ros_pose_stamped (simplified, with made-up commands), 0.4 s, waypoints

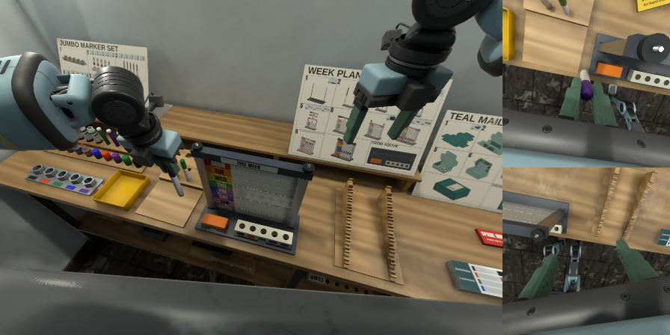R 431 -199 382, 0 -1 -100, 21 -98 0, 80. L 430 223 255, 18 -3 -98, -21 -98 0, 16. Base. Head 4 48. Camera 112 6 626, 67 5 -74, 7 -100 0
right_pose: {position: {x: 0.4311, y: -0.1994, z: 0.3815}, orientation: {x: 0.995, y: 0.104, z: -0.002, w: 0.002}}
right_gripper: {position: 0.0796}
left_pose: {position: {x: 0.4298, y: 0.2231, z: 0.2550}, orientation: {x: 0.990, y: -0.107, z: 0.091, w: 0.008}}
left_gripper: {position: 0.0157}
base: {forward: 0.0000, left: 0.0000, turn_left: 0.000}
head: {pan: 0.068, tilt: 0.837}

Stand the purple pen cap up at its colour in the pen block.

right_pose: {position: {x: 0.4314, y: -0.1999, z: 0.3810}, orientation: {x: 0.995, y: 0.104, z: -0.002, w: 0.002}}
left_pose: {position: {x: 0.3665, y: 0.0702, z: 0.2251}, orientation: {x: 0.991, y: -0.102, z: 0.088, w: 0.006}}
left_gripper: {position: 0.0003}
base: {forward: 0.0001, left: 0.0001, turn_left: 0.000}
